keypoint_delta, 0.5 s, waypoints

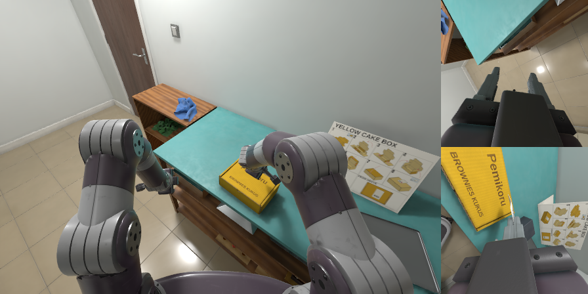R 180 600 494, 39 80 45, 54 -59 60, 0. L -217 674 481, -6 83 56, 8 56 -82, 60. Base. Camera 1632, 0 69 72, 100 0 0

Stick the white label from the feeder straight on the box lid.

R459552555503497503499502497 L501500500 B500500500
